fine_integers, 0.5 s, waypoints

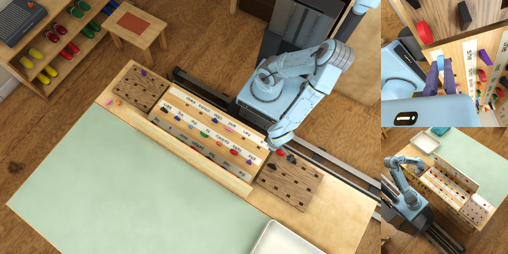R 373 180 77, 0 0 -100, 100 -8 0, 11. Base. Camera 863 173 1342, -27 -26 -93, -57 82 -6
37314,17995,7706,-23074,-21254,-28,1094,0,0,0

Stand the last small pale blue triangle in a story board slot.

37203,12872,4601,-22047,-22326,32,0,6,-22,2
